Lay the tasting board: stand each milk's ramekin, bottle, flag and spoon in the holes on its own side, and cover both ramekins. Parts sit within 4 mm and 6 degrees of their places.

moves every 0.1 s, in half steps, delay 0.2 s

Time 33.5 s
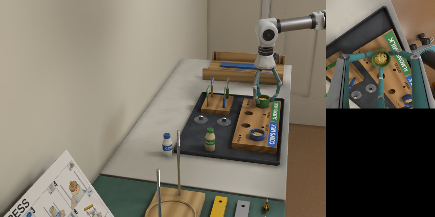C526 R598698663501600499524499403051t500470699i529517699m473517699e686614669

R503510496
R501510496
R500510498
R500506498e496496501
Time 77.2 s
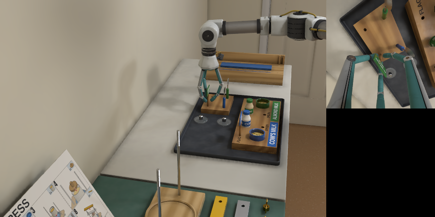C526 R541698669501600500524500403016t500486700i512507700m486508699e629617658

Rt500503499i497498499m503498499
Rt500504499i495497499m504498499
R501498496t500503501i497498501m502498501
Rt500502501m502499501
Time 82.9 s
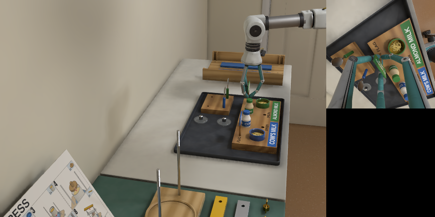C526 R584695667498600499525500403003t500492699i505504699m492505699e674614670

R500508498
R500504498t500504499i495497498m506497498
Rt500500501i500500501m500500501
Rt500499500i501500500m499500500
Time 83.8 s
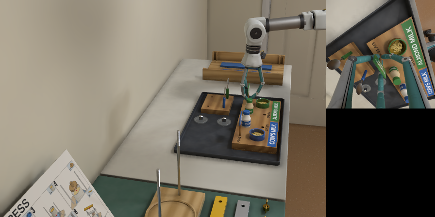C526 R584697667497600498525499403008t500489699i507505699m490506699e675615670

Rt500488500i512506500m489506500
hold
hold
hold
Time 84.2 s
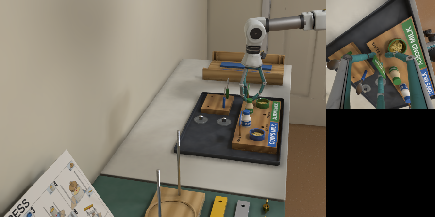C526 R584697667497600498525499403034t500476699i519511699m480512699e675615670

Ri501500500
hold
hold
R500460498
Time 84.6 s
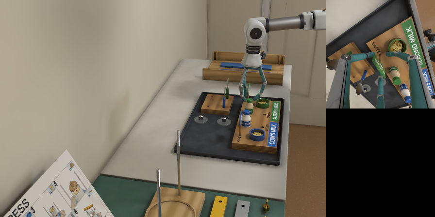C526 R584697667497600498525499403038t500474699i522513699m477513699e675615670

R500422498e502480500
R500382500502500500500e502470500
R495364503502500498500t500501500i498499500m502499500e492464500
R482364519
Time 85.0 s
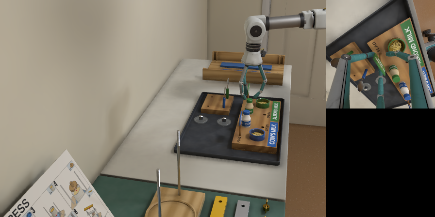C526 R584693667497600498525499403039t500474699i522513699m477513699e675614670

R461376539501500496500t500505499i492496498m507496498
R440412565t500503500i498499500m502499500
R422450584501502496500i496498499m504498499
R419490587t500499501i502501501m498501501
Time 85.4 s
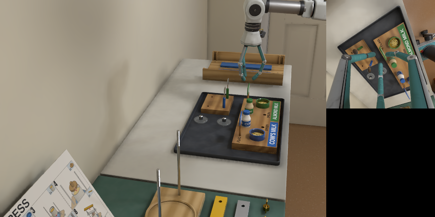C526 R581672670497600499525500403034t500476699i520511699m480511699e672608670

R427518579t500501500i498499500m502499500
R450540557502500498500t500500501i502501501m498501501
R468550534504500499500
R487542516
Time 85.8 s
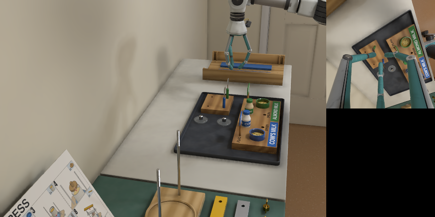C526 R568667683499600498524499403030t500478699i518510699m482511699e656606668

R495528505
hold
R501504496
hold
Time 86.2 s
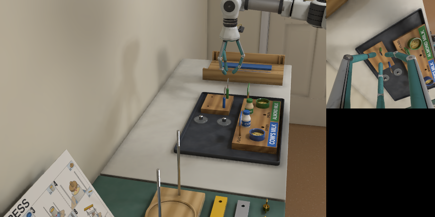C526 R564675688500600500524500403031t500478700i519511699m481511699e651608667

hold
hold
hold
R503524496
R501554496
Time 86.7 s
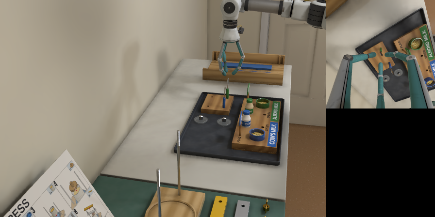C526 R564676688500600500524500403031t500478700i519511699m481511699e651609667

R503588496
R501602496t500504499i498499500m502499500
R503594496t500506499i496498500m504498500
R503576496t500505500
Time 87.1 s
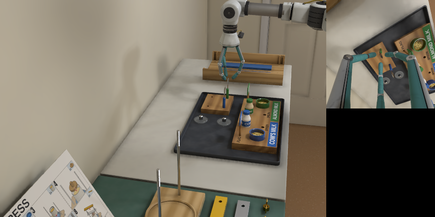C526 R564683688500600500524500403031t500478700i519511699m481511699e652611667

R503546496t500500501i499500500m501500500
Rt500504499i494496498m506496498
Rt500501500i499499500m501499500
Rt500504499i497498499m503498499
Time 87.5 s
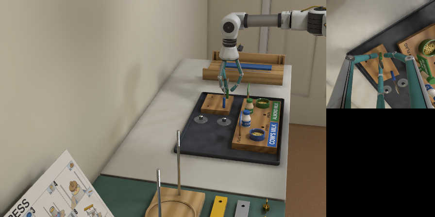C526 R564697688500600500524500403023t500483700i515509699m484509699e652616667

Rt500505499i496498499m504498499
R500498498t500503500i498499501m502499501
Rt500503501
Rt500502501i499499501m501499501
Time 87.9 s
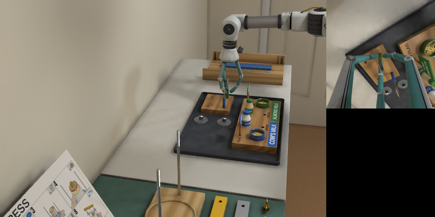C526 R564698688500600500524500403014t500487699i512507698m488507698e652617667

Rt500504500i496498500m504498500
Rt500505500
Rt500502499i498499499m502499499
Rt500505498i493496497m507496497
hold
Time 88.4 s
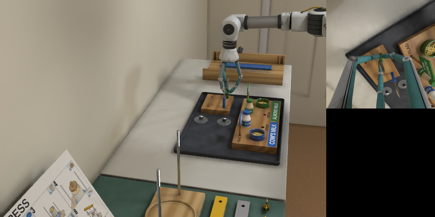C526 R564698688500600500524500403009t500490700i510506700m490506700e652617667

hold
hold
R501474496t500508497i489493496m511494496e498486500
R501446496t500510496i487492494m513492494
R504410493
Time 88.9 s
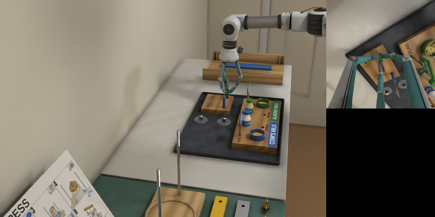C526 R564698688500600500524500403008t500491699i509506699m490506699e652617667

R509386487
R515372477m513493495
R523366466
R536376446
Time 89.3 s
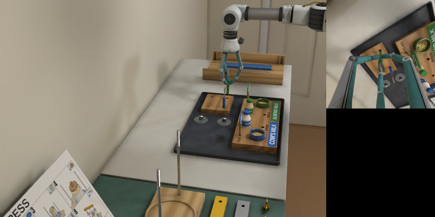C526 R565684687500600500524500403007t500492699i509505699m491505699e652612667

R547390428
R561418410
R568444396
R576472387
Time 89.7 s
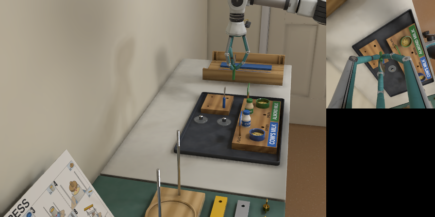C526 R570665679499600501524501403007t500492699i509505699m491505699e658606668

R577492383
R577514385
R574532389
R565550401
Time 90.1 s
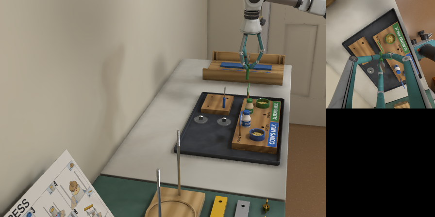C526 R582661662499600501524501403007t500492699i509505699m491505699e668605669

R557566414
R544586434e539514500
R533602450
R521598468
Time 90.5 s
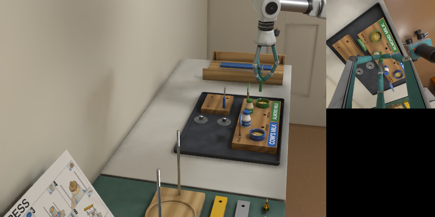C526 R593669646500600501524501403007t500492699i509505699m491505699e677608670

R512586480
R506558489
R503532495
R503514496
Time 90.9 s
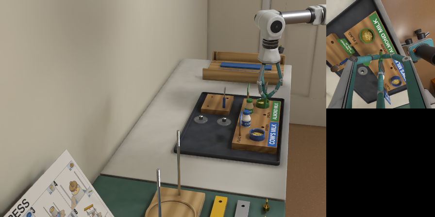C526 R596685641500600501524501403007t500492699i509505699m491505699e680611670

hold
hold
R500498498
hold
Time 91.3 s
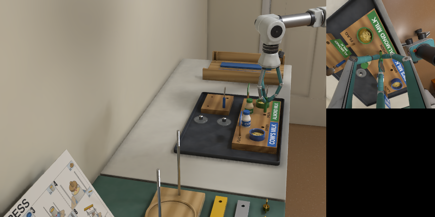C526 R596688641500600500524500403007t500492699i509505699m491505699e680612669

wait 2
R501498496
R501502496
R501506496t500509497i486493494m514493494
R500510498
R500512498
R500512498
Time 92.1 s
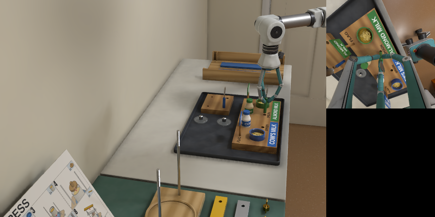C526 R596689641500600500524500403007t500492699i509505699m491506699e680612669

R501512496
R500510498498500500500
R500510500496500499500
R500510500
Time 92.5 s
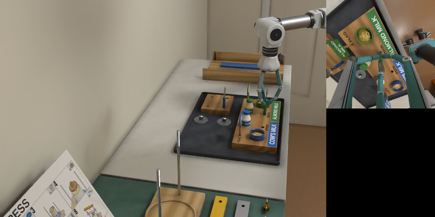C526 R596691641500600500524500403007t500492699i509505699m491506699e680612669

R502510500494498501500
R502512500
R502512500
R500512500498500500500
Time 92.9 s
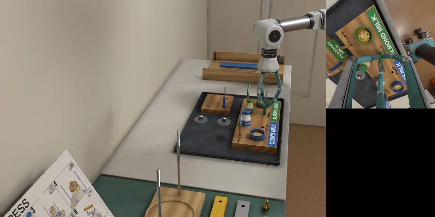C526 R596693641500600498525498403007t500492699i509505699m491506699e680613669

R500510498
R500508498
R503506496t500506498i490495496m510495496
Rt500502500i496498499m504498499
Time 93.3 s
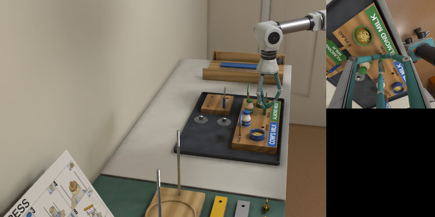C526 R596696642500600496525496403007t500492699i509505699m491506699e681613669

R501502496t500499500i501500500m499500500
R500500498t500499500i501501500m499501500
Rt500498500i502501500m499501500
Rt500498500i502501500m498501500
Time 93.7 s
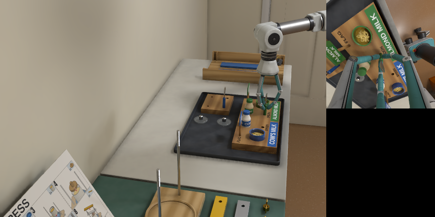C526 R596696642500600496525496403009t500490699i510506699m489506699e681614669

Rt500493500i505503500m495503500
Rt500489500i508504500m492505500
Rm494504500
Ri504502500m496502500
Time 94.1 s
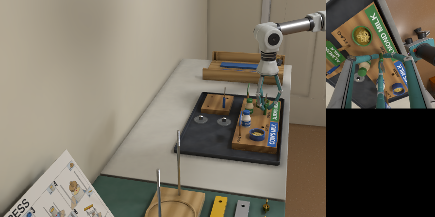C526 R596697642500600496525496403018t500485699i514508699m486508699e681614669

hold
hold
hold
hold
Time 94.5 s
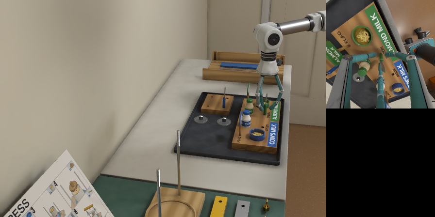C526 R596697642500600496525496403031t500478699i519511699m481511699e681614669

hold
R501464496
R501428496
R500390498
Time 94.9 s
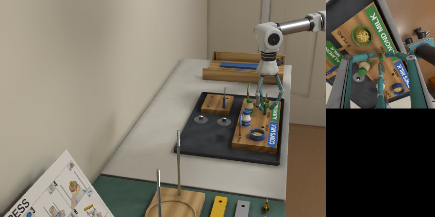C526 R596697642501600496525496403031t500478699i519511699m481511699e681614669

R496372499
R484368507502500500500
R466374516e467468501
R440396533
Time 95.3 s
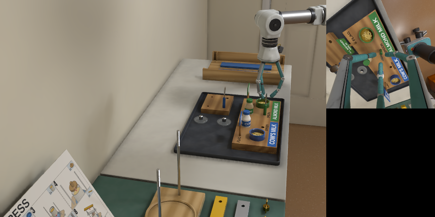C526 R596680642500600496525496403031t500478699i519511699m481511699e681611669

R417420546502500498500
R399454557
R387478563504500499500
R384498566
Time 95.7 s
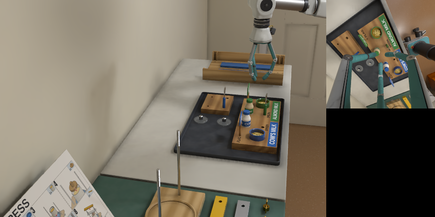C526 R586664648500600497525497403031t500478699i519511699m481511699e673606670

R389512565
R402528558504502503500
R419542547e431506486
R445552531505502503500
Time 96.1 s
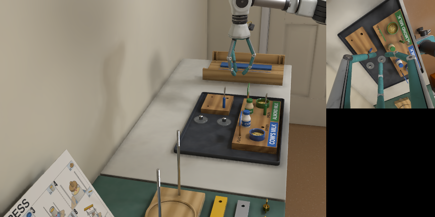C526 R567664658501600498525497403031t500478699i519511699m481511699e656605668

R468554518
R484542507
R496526501
R500512498
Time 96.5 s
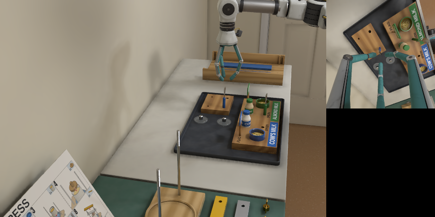C526 R558673664501600499524499403031t500478699i519511699m481511699e647606666

R501506496
hold
hold
hold
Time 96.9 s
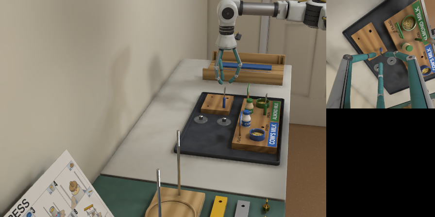C526 R557675664500600500524500403031t500478699i519511699m481511699e647608666

hold
R503524496
R503554496
R502586498
R500600498t500502500i498499500m502499500
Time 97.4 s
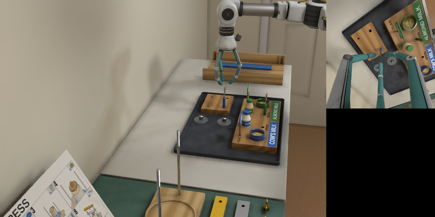C526 R557677664500600500524500403031t500478699i519511699m481511699e647608666

R500596498t500504500i496498500m504498500
R501578496t500504500
R503546496t500499500i499500500m500499500
R503520496t500504499i495497498m505497498
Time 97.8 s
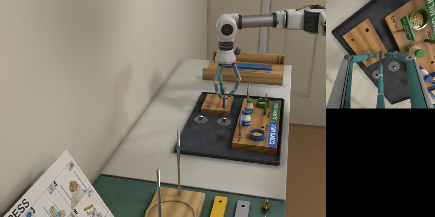C526 R557693664500600500524500403026t500481699i517510699m483510699e647614666

Rt500502500i499499500m501499500
Ri497498499m503498499
R500498498t500503499i495497499m505497499
Rt500499501i501501501m499501501
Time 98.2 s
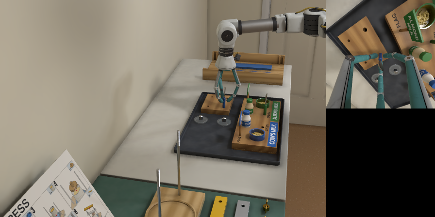C526 R557697664500600500524500403019t500484699i514508699m486508699e647616666

Rt500503499i497498499m503499499
Rt500499501i502501501m498501501
Rt500502499i497498499m503498499
Rt500503499i496498499m504498499
Rt500503500i498499501m502499501
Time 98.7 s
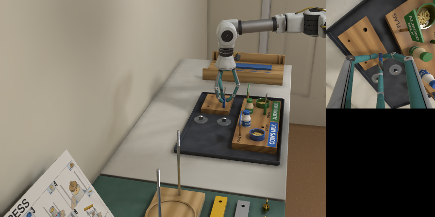C526 R557698664500600500524500403014t500486699i511506698m488507698e647616666

Rt500502501i499499501m501499501
Rt500499500
Rt500502499i496497498m504497498
Ri496498498m504498498
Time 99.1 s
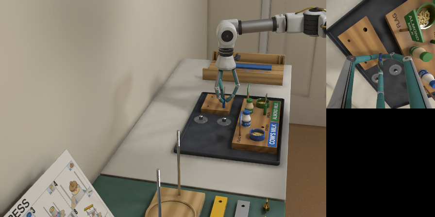C526 R557698664500600500524500403011t500487699i510506699m490506699e647616666

Rt500505499i494497498m506497498
hold
hold
hold
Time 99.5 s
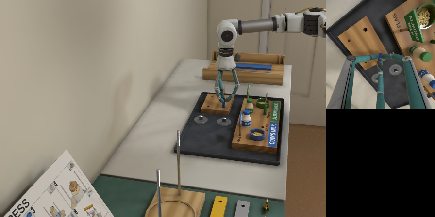C526 R557698664500600500524500403009t500488698i509505698m491505698e647616666

R501474496t500505498i493496497m507496497
R501446496t500508497i489494495m511493495
R504406493t500509497i488493495m512493495
R509382484
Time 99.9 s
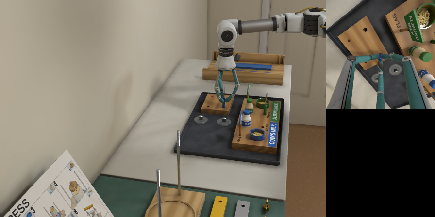C526 R557697664500600500524500403008t500488699i508505699m491505699e647616666

R522376462e518452504
R538386436e525458505
R555412409
R569440392
